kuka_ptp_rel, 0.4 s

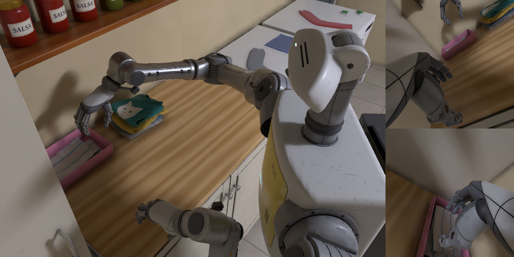R joints 30 65 -21 111 77 -59 -6, 650 -342 171, 15 9 -99, 72 67 17, 55, tips 13 15 134, 25 87 136, 7 87 136, -11 87 131. L joints 24 23 -74 141 -17 -91 54, 398 -33 90, 27 -15 -95, -82 48 -31, 75, tips 11 -6 134, 25 -97 135, 7 -97 135, -12 -97 131. Torso joints 769. Base. Camera 267 475 915, 5 -74 -67, -100 -6 0

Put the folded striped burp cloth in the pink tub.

R: PTP_REL {A1 -6.26, A2 3.39, A3 3.04, A4 7.83, A5 -3.37, A6 1.21, A7 8.02}
R: GRIP(61.6)
R: SET_thumb({thumb_x -0.5, thumb_y -3.0, thumb_z 0.1})
R: SET_index({index_x 0.0, index_y 2.8, index_z 0.0})
R: SET_middle({middle_x 0.0, middle_y 3.3, middle_z 0.0})
R: SET_ring({ring_x 0.0, ring_y 3.3, ring_z 0.0})
L: PTP_REL {A1 0.01, A2 0.02, A3 0.03, A4 -0.03, A5 0.05, A6 0.04, A7 0.01}
L: GRIP(81.4)
L: SET_thumb({thumb_x -0.5, thumb_y 2.9, thumb_z 0.1})
L: SET_index({index_x 0.1, index_y -3.1, index_z 0.0})
L: SET_middle({middle_x 0.0, middle_y -3.0, middle_z 0.0})
L: SET_ring({ring_x -0.1, ring_y -2.6, ring_z 0.0})
